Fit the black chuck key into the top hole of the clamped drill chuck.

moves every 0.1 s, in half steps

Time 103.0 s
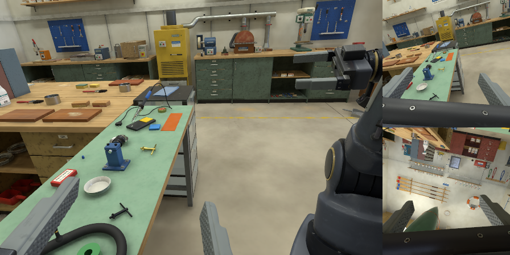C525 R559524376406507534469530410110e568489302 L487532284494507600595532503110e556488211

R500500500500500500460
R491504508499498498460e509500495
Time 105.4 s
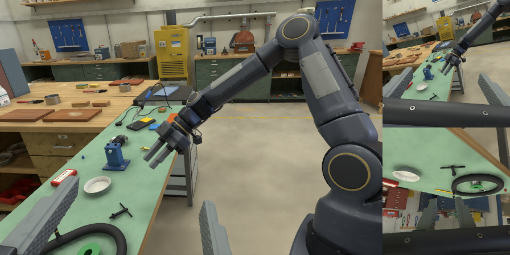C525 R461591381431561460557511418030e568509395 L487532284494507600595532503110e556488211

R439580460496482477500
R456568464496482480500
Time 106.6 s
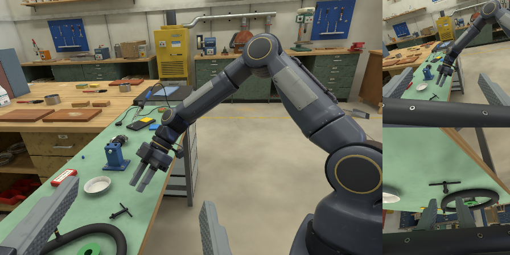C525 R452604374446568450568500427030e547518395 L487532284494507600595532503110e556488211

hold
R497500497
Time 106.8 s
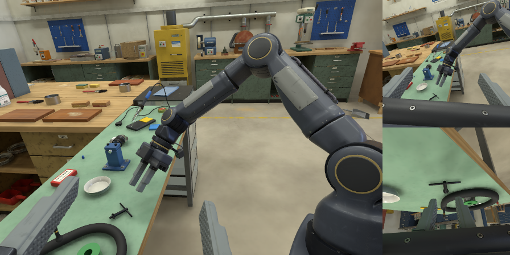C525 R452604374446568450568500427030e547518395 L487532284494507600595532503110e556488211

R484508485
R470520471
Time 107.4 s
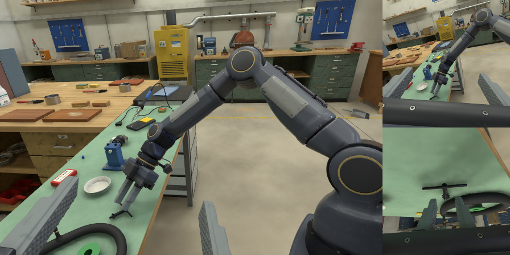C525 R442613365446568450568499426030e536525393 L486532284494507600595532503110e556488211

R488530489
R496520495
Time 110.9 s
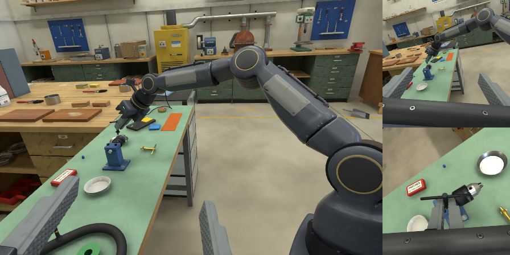C525 R426581435430569515544526586007e538527395 L487532284494507600595532503110e556488211

R483518564550476494500
R488522547536484496500
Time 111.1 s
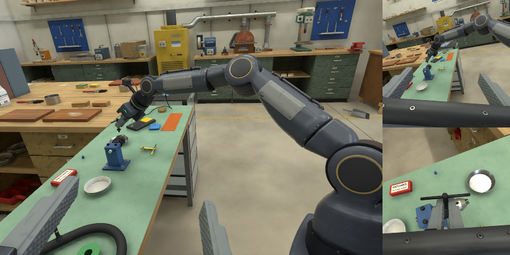C525 R424583443430568521536508593007e535532396 L486532284494507600595532503110e556488211

R491520526519492497500
R495512510
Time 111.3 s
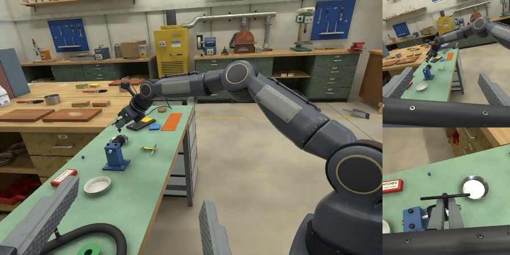C525 R423585446430567524532500595007e533535397 L487532284494507600595532503110e556488211

R498506501
hold
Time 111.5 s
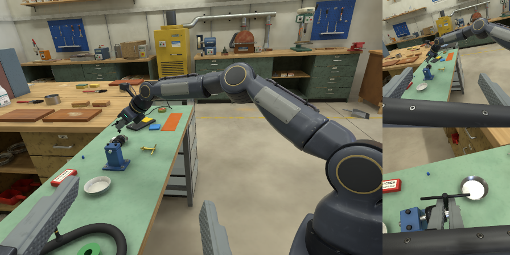C525 R422586447430567524532500595007e533536397 L487532284494507600595532503110e556488211

hold
hold
R503500497500498500500
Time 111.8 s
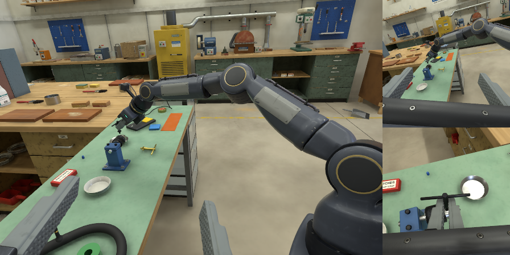C525 R422587447430567524532500595007e533536397 L487532284494507600595532503110e556488211

R505502496500496500500
R505504496500494500500
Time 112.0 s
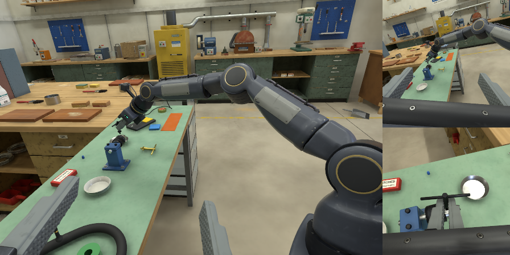C525 R423587446429567523531500595007e533536397 L487532284494507600595532503110e556488211

R503502497500494503500
R503504497
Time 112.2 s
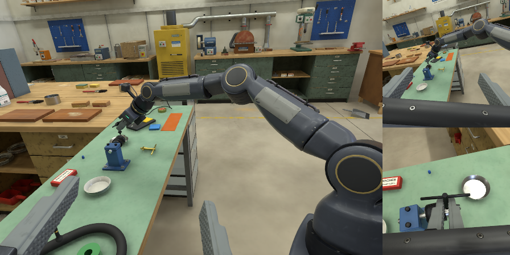C525 R423588446429567521529500596007e534537398 L487532284494507600595532503110e556488211

R502506499500498500500
R500506497
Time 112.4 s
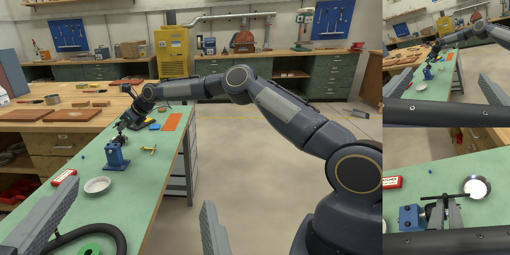C525 R423588446428566521528500596007e534537398 L487532284494507600595532503110e556488211

R500506497
R503508497
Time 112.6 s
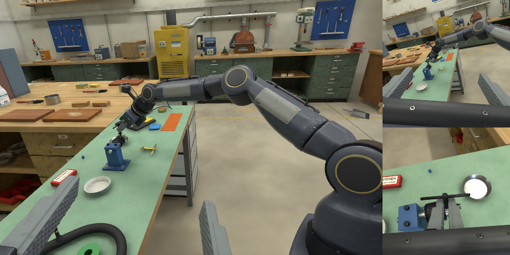C525 R423589446428567521528500596007e534538398 L487532284494507600595532503110e556488211

R502510499
R502512499
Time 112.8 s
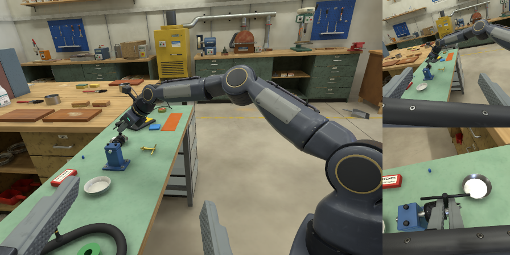C525 R423590446428567521528500596007e534538398 L487532284494507600595532503110e556488211

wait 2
R502498499
R502498499500500500523
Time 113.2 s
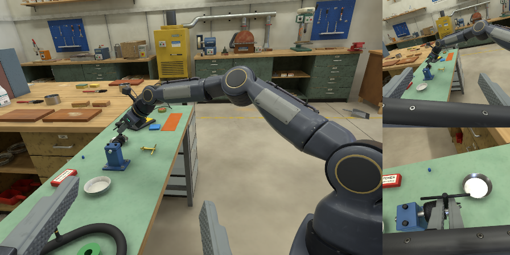C525 R423590446428567521528500596007e534538398 L487532284494507600595532503110e556488211

hold
hold
hold
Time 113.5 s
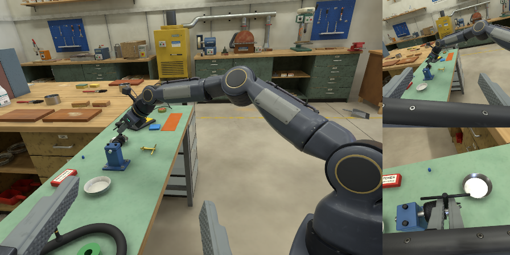C525 R423590446428567521528500596008e534538398 L487532284494507600595532503110e556488211

hold
hold
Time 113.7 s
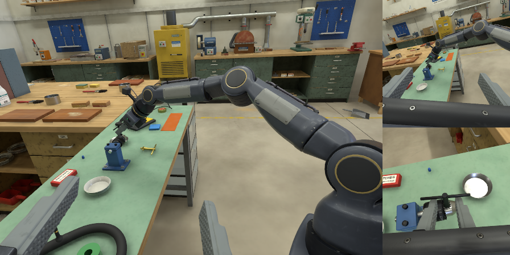C525 R423591446428567521528500596030e534538398 L487532284494507600595532503110e556488211

R503496497
R518488493
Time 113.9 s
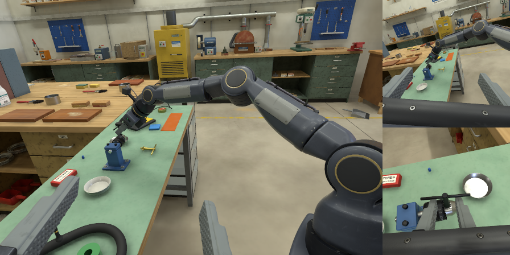C525 R423591446428567521528500596030e534538398 L487532284494507600595532503110e556488211

R535478489
R554460486
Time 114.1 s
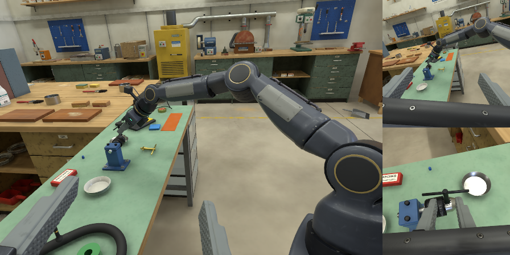C525 R426589445428566521528500596030e538534399 L486532284494507600595532503110e556488211

R566446478
R571438479
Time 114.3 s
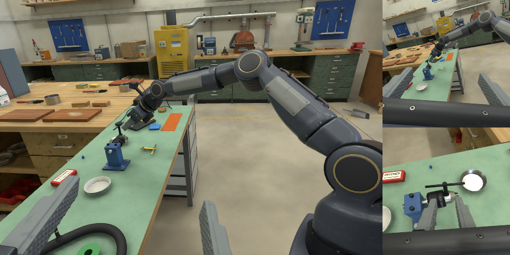C525 R433583443428566521528500596030e544526399 L487532284494507600595532503110e556488211

R567438477e567440493
R553450482
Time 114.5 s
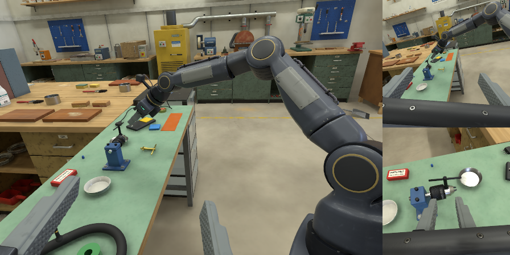C525 R440577441428566521528500596030e552519398 L487532284494507600595532503110e556488211

R537464487
R520480493
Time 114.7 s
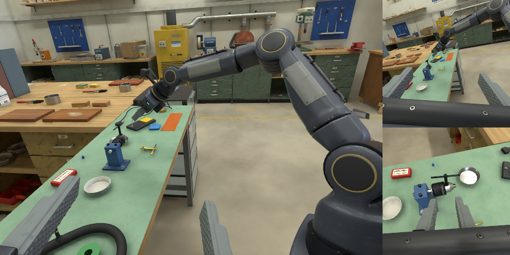C525 R444573440428566521528500596030e556515397 L487532284494507600595532503110e556488211

R507492496
hold
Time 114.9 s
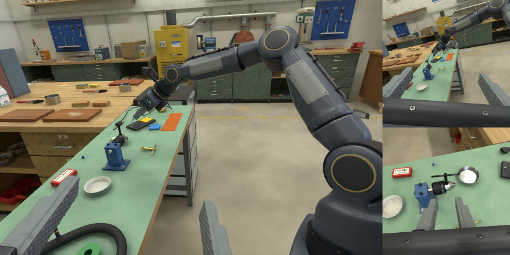C525 R445572440428566521528500596030e557515397 L487532284494507600595532503110e556488211

hold
hold
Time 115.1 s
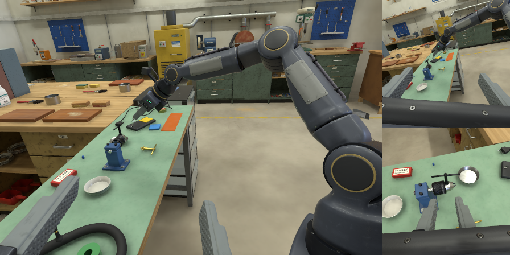C525 R445572440428567521528500596030e557515397 L486532284494507600595532503110e556488211

hold
hold
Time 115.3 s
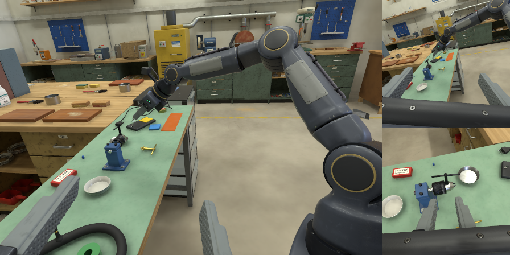C525 R445572440428567521528500596030e557515397 L487532284494507600595532503110e556488211

hold
hold
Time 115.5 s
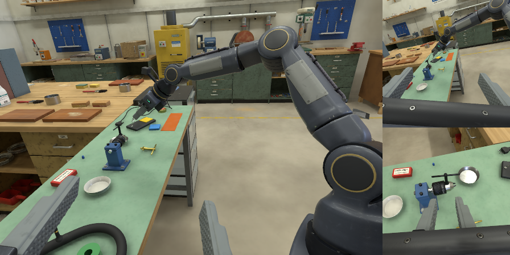C525 R445572440428567521528500596030e557515397 L487532284494507600595532503110e556488211

done
